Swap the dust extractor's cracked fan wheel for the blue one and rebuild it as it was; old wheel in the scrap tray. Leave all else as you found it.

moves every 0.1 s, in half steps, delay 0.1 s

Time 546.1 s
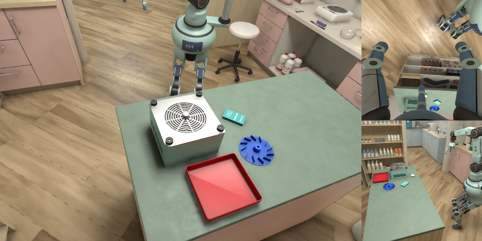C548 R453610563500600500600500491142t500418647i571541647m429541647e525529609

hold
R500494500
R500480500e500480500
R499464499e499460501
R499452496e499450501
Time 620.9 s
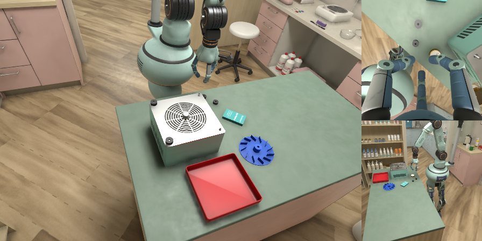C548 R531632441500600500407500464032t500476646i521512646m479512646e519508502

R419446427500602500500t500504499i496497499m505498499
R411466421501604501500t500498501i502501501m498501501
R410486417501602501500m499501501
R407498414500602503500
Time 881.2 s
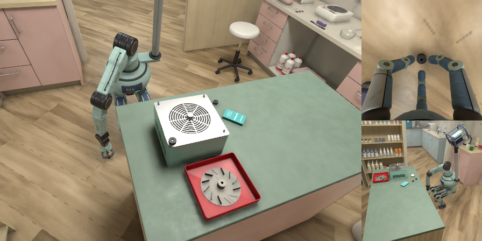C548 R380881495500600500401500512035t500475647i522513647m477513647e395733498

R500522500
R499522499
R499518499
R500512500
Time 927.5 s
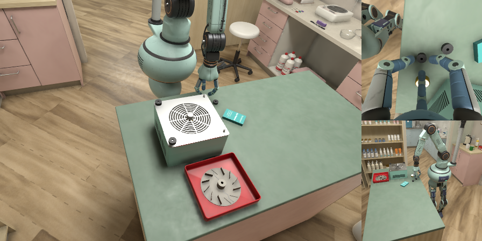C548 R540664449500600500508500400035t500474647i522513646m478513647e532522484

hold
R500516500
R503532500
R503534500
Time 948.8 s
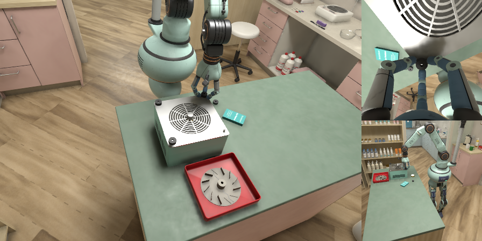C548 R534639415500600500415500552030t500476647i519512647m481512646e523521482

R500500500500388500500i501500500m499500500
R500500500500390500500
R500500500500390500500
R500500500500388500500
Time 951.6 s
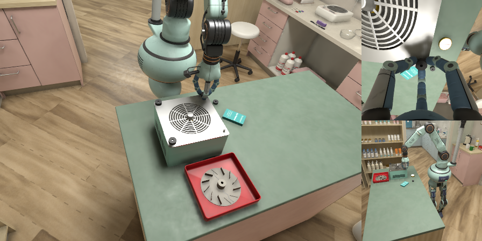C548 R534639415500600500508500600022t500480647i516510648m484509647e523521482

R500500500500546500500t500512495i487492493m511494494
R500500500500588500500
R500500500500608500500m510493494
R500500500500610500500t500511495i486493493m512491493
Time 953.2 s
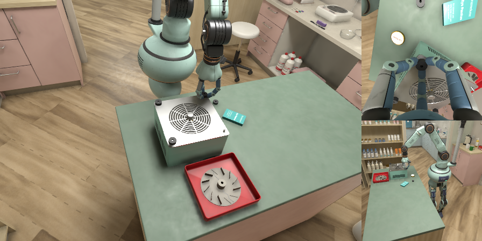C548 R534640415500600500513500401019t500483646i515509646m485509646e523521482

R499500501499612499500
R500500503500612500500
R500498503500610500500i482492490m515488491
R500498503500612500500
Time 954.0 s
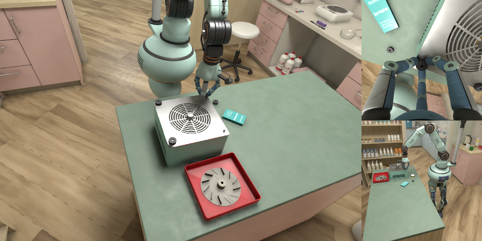C548 R534640415500600500400500497019t500483646i515509647m485509646e523521482

R500500503500610500500
R501500501500612500500t500510496i486494494m511491494
R501498501500612500500t500503499i495498498m504497498
R501498501500596500500t500499500i501501500m499501500
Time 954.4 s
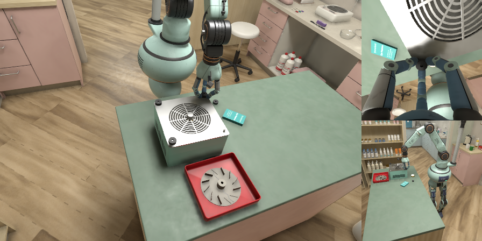C548 R534640415500600500431500572020t500482647i515509647m485509646e523521481

R501500501500518500500t500497500i503502500m497502500
R501500501500436500500t500495500i504503500m495502500
R500500500500398500500t500495499i504503499m495502500
R500500500500390500500
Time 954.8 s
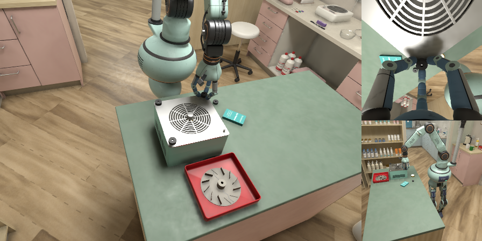C548 R534640415500600500427500568028t500478647i519511647m482511646e523521482

R500500500500388500500t500498500i502501500
R500500500500388500500
R500500500500388500500
R500500500500386500500
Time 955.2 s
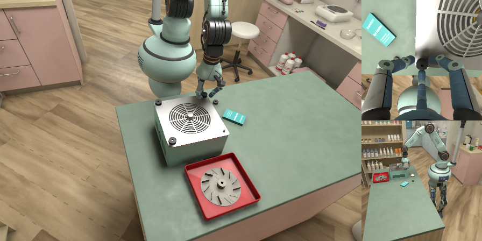C548 R534640415500600500402500483034t500475647i522513647m479512647e523521482

R500500500500386500500
R500500500500388500500
R500500500500388500500
R500500500500388500500
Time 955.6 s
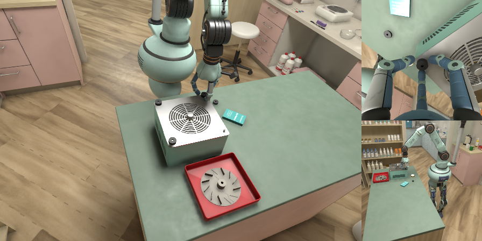C548 R534640415500600500439500420034t500475647i522513647m479512647e523521482

R500500500500390500500
R500500500501388501500
R500500500501388501500
R500500500500388500500
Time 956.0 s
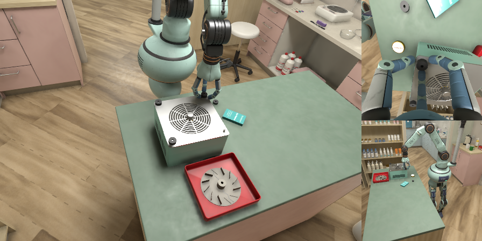C548 R534640415500600500518500402034t500475647i522513647m479512647e523521482

R500500500500388500500
R500500500500386500500t500505500i495497500m504497500
R500500500500386500500
R499500499500398500500t500505500
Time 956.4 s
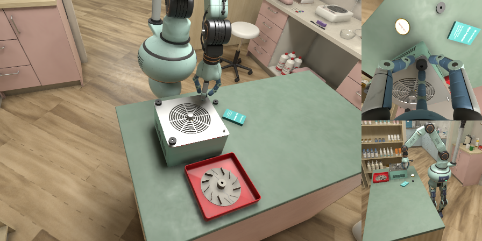C548 R534640415500600500585500448030t500477647i520512647m480511647e523521482

R500500500500436500500t500505500i495497500m504498500
R500500500500476500500t500505500i495497500m505498500
Rt500501500i495497500m501500500
Rt500504498i496497498m504498498
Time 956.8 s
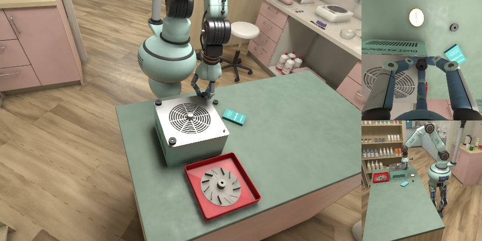C548 R534639415500600500599500485022t500481647i516509648m483509647e523521482

R500502500500508500500t500509496i490494494m511494494
R500502500500546500500t500513494i485491491m516491492
R500500500500588500500t500510495i488493493m513493493
R500500500500608500500t500509496i488494494m512493494
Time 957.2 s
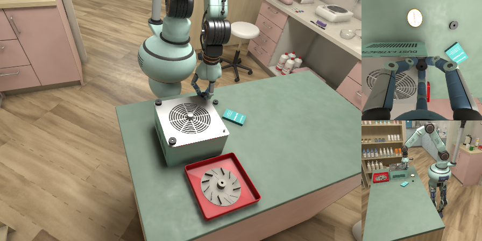C548 R534640415500600500588500453019t500483646i515508647m484510646e523521482

R500500500500612500500t500510495i486494492m513491493
R500498500500610500500t500511495i484493491m514490492
R500500500500612500500t500513494i482492490m516489491
R500500500500612500500
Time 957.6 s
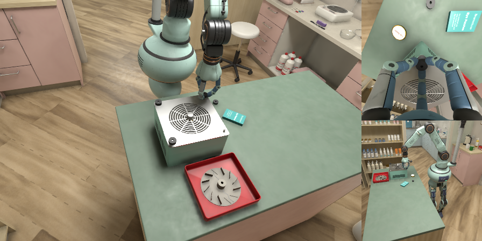C548 R534640415500600500534500406019t500483646i515508647m484510646e523521482

R500498500500610500500t500512494
R499498501500614500500i483493490
R499498501500614500500
R499498501499612499500
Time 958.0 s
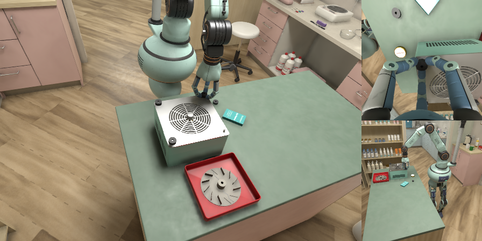C548 R534640415500600500444500417019t500483646i515508646m485510646e523521481

R499498501499612499500
R499498501500612500500
R499498501500612500500i481493491m515488491
R499498501500612500500
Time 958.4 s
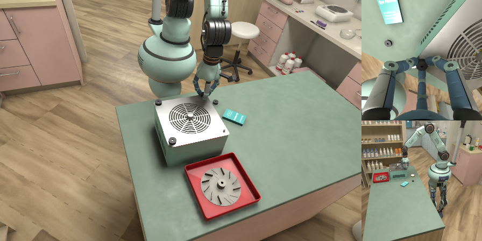C548 R534640415500600500401500486019t500483646i515508646m485509646e523521481

R500498503500610500500
R500498503500612500500
R500498503500612500500
R500498503500612500500
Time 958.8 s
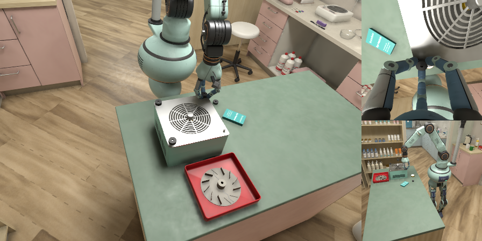C548 R534640415500600500417500556019t500483646i515508647m485509646e523521481

R500498503500604500500
R501498501500568500500i480496490m514487491
hold
hold
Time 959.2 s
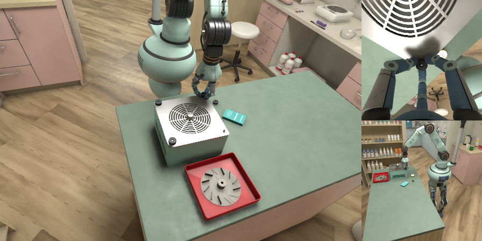C548 R534640415500600500463500593019t500483646i517506647m486510646e523521481

Ri478498490m512486491
Rt500509496i485495493m510491494
Rt500503499i494500498m503496498
Rt500499500i501501500m499500500
Rt500497500i502502500m497501500
Rt500495500i504503500m495502500
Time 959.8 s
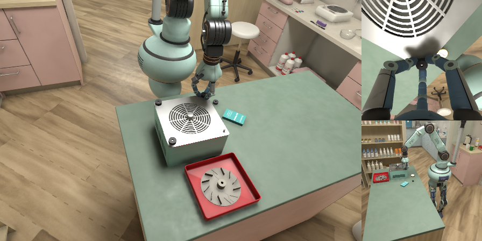C548 R534640415500600500463500593023t500481647i519507647m485511646e523521481

Rt500493500i505506500m493503500
Rt500495500i504506499m494502500
Ri501504499
R499498501m498499500
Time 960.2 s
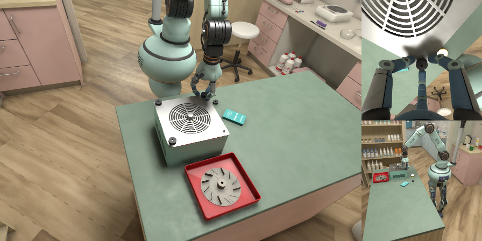C548 R534640415500600500463500593035t500474647i523512646m478513646e523521481

R499490501i499500500
R501478501500498500500
R505468506500480500500
R512464513500458500500
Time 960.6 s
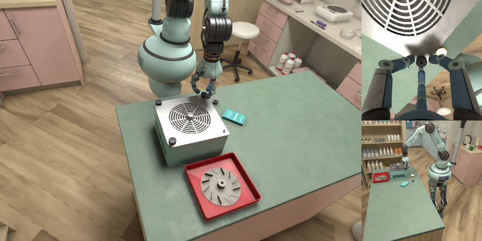C548 R534635416500600500458500591035t500474647i522513646m478513646e522519484

R524472529500428500500
R534484542500404500500
R540492550500392500500
R542498551500390500500
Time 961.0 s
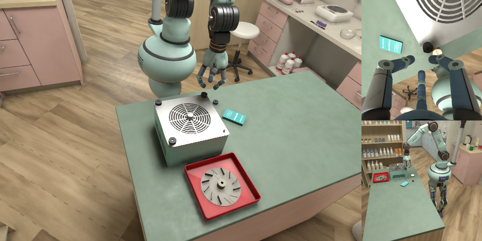C548 R541631424500600499411500546035t500474647i522512646m478513646e524516492

R540506553500390500500
R540514550503392500500
R536528545503390500500
R532542538501390499500
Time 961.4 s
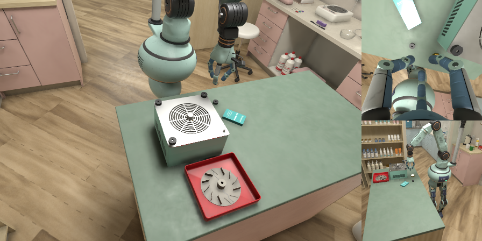C548 R549634435500600500406500467035t500474647i522512646m478513646e527514497

R524552529500390500500
R518558522500392500500
R512564516501390499500
R509566510501390499500
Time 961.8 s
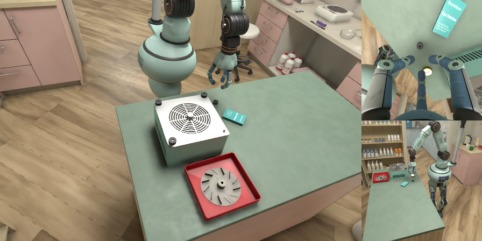C548 R554647440500600500460500408035t500474647i522512646m478512646e532518493

R505564506500390500500
R503562503500398500500
R501560501500434500500
R500552500
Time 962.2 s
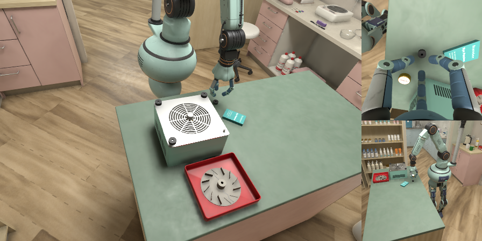C548 R554660441500600500527500404035t500474647i522512646m478512646e537524484

R500532500
R500512500499500499500
hold
R500498500500500500500
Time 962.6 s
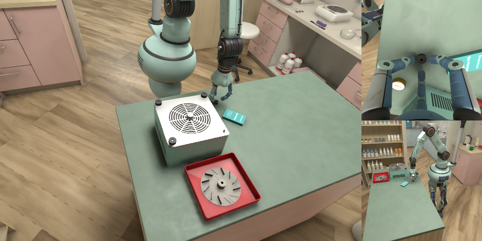C548 R554665441500600500529499404035t500474647i522512646m478512646e538526482

hold
R500500500
hold
hold
R500516497
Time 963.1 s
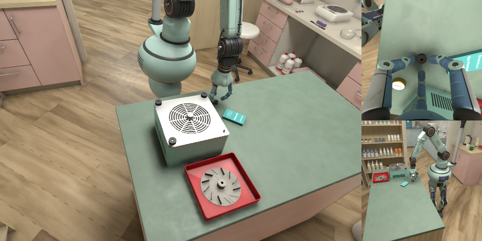C548 R554664441500600500529500404035t500474647i522512646m478512646e538526482

R500532497
R500534497
R500526500
R500516500
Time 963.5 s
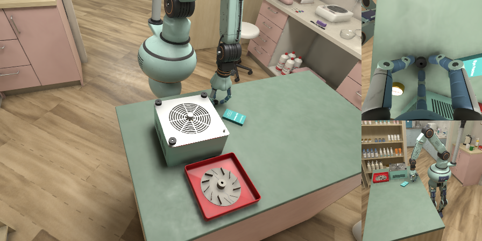C548 R554671440500600500529500404035t500474647i522512646m478512646e541530478

hold
hold
Rt500505500i496498500m504498500
hold
Rt500505500i496498500m504498500
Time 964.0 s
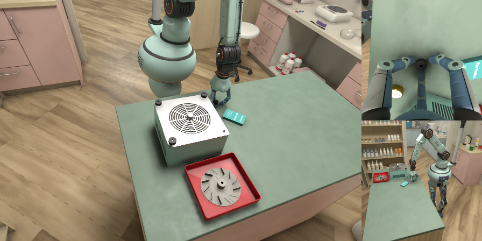C548 R554672440500600500529500404032t500477647i521512646m479512646e541531477

Rt500505500i496498500m504498500
Rt500505500i496498500m504498500
Rt500505500i496498500m504498500
Rt500501500i499499500m501499500
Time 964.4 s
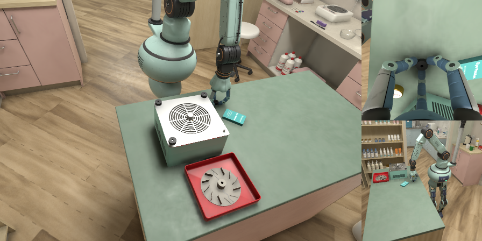C548 R554672440500600500529500404023t500482647i517510647m483510647e541531477

Rt500505497i493496496m507496496
Rt500510495i487492493m513492493
Rt500514493i484490490m517490490
Rm516491491
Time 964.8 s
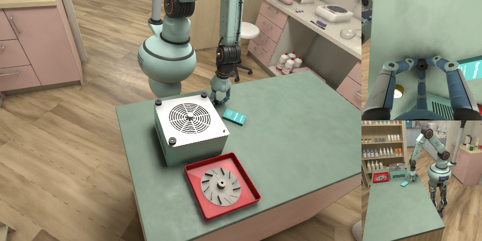C548 R554672440500600500529500404020t500483646i516509646m484509646e541531477

Rm515491492
Rt500512494i485492492
hold
hold
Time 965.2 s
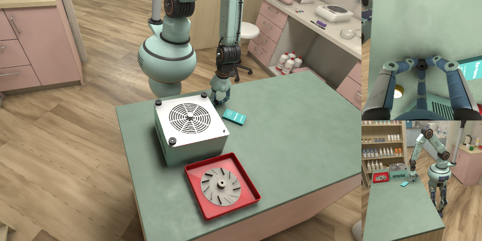C548 R554672440500600500529500404019t500483646i515509646m484509646e541531477

R500488500
R500472500
R499450501
R499428501500494500500
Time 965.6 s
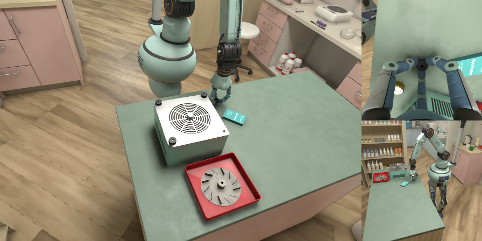C548 R554666440500600500529500404019t500483646i515509646m484509646e539527481

R500406497500464500500
R499390490501430501500
R497388476501410501500
R495396456501404501500
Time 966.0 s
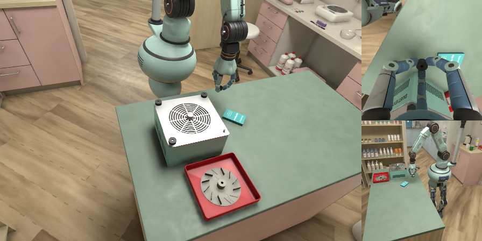C548 R554641437500600500574500432019t500483646i515509646m484509646e531517493

R494412432501400501500
R494426411500398500500
R491450396500400500500
R490470389500400500500
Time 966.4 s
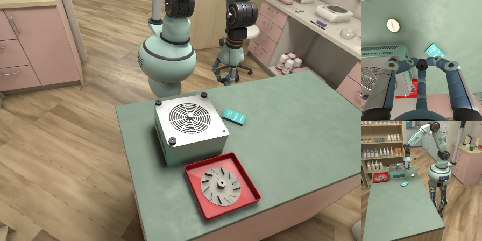C548 R553627420500600500600500492019t500483646i515509646m484509646e528518490

R491486384499400501500i486490492
R492496382499400501500
R492500382500400500500
R491504384500400500500
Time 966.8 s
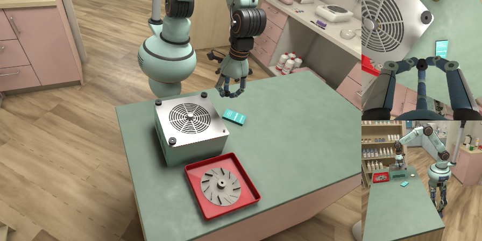C548 R551625395500600501578499562019t500483646i516509646m484509646e529530472

R490508386497400500500
R492514394497402500500
R495522421497414500500
R496530449499430499500
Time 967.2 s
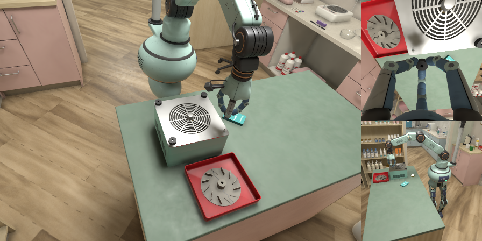C548 R549628373500600501519499598019t500483646i516509646m484509646e529548456

R499520479499458499500
hold
hold
R500500500
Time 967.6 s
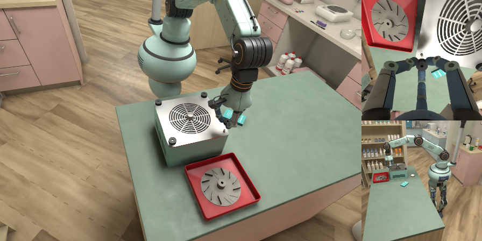C548 R549630370500600500500500600019t500483646i516509646m484509646e528552453

hold
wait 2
R500518500
R499536499
R499540499
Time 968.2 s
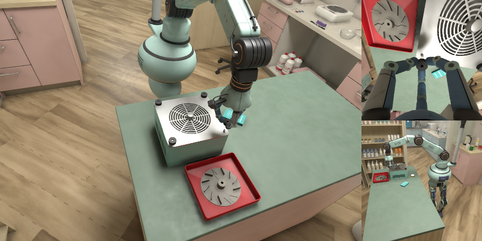C548 R549633370500600500500500600019t500483646i516509646m484509646e529553453

R500530500
R500516500
hold
hold
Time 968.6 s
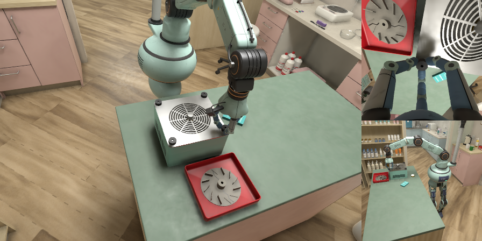C548 R548638370500600500500500600019t500483646i516509646m484509646e529554452

hold
R500506500
R500510500500508500500
R500508500500546500500
R499502499500588500500
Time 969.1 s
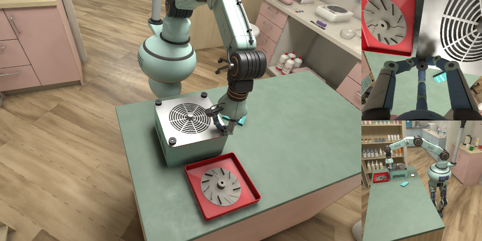C548 R548639370500600500523500597019t500483646i516508646m485509646e529554452

R497502500500608500500i484492492
R497502500500612500500
R499502501500612500500
R499502501500612500500
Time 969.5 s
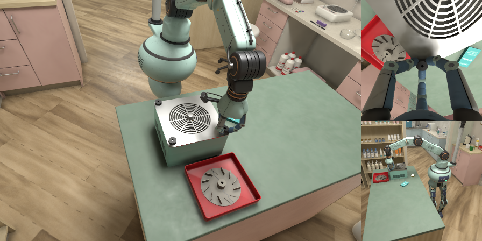C548 R548639370500600500582500557019t500483646i516509646m485509646e529554452

R499502501500610500500
R499502501500612500500
R499502501500614500500
R501502501500614500500
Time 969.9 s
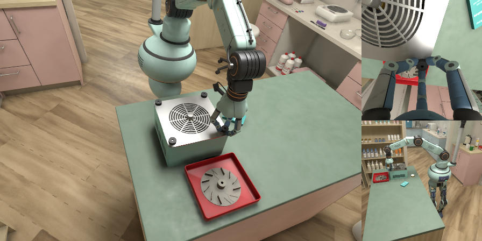C548 R548639370500600500597500477019t500484646i516509646m485509646e529554452

R501502501500610500500
R501502501500610500500
R501502501500612500500
R501502501499612499500
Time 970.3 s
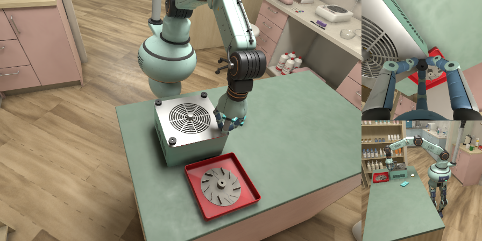C548 R548639370500600500549500413019t500483646i516509646m485509646e529554452

R501502501499612499500
R501502501500610500500
R503502500501610499500i484492491m513490492
R503502500500612500500
